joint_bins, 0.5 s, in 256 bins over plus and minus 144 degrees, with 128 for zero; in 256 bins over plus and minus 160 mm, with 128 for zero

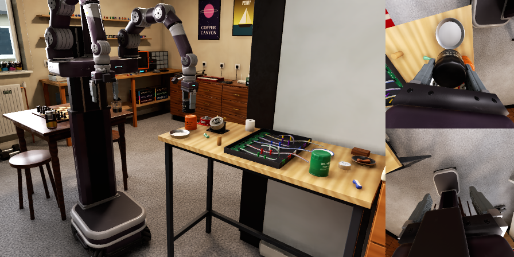R joints -18 18 35 115 0 12 19, 336 -98 217, 0 0 -100, 0 -100 0, 94. L joints 12 47 26 78 0 29 64, 490 281 158, 0 0 -100, -97 23 0, 69. Torso joints 897. Base. Camera 1581 -633 486, -72 62 -31, 65 76 1

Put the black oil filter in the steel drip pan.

128 128 128 128 128 128 128 255 125 129 127 127 128 129 115 159 128 128 128 128
